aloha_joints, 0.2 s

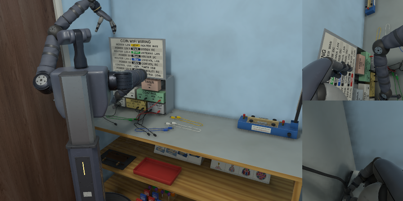R joints 82 19 -126 71 8 -30 51, 708 -109 805, 61 -36 -71, 51 86 0, 1, tips 15 37 124, 16 58 125, 7 46 62, -10 44 55, -22 42 51. L joints 143 -3 -85 42 -47 96 156, 423 -93 1450, 15 16 -97, -13 98 15, 96, tips 15 12 123, 21 -106 124, 4 -106 125, -13 -107 122, -28 -104 102. Torso joints 701. Base. Camera -1350 -373 1599, 94 -1 -35, -2 -100 -3
[2.491, -0.061, -1.482, 0.732, -0.817, 1.684, 2.726, 1.00, 0.015, 0.012, 0.123, 0.021, -0.106, 0.124, 0.004, -0.106, 0.125, -0.013, -0.107, 0.122, -0.028, -0.104, 0.102, 1.433, 0.329, -2.200, 1.246, 0.141, -0.521, 0.888, 0.01, 0.015, 0.037, 0.124, 0.016, 0.058, 0.125, 0.007, 0.046, 0.062, -0.010, 0.044, 0.055, -0.022, 0.042, 0.051, 0.701, 0.000, 0.000, 0.000]

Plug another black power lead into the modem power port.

[2.491, -0.061, -1.482, 0.732, -0.816, 1.684, 2.726, 1.00, 0.015, 0.012, 0.123, 0.021, -0.106, 0.124, 0.004, -0.106, 0.125, -0.013, -0.107, 0.122, -0.028, -0.104, 0.102, 1.429, 0.325, -2.199, 1.208, 0.148, -0.488, 0.881, 0.00, 0.018, 0.049, 0.121, 0.017, 0.047, 0.121, 0.007, 0.046, 0.062, -0.010, 0.044, 0.055, -0.022, 0.042, 0.051, 0.701, 0.000, 0.000, 0.000]
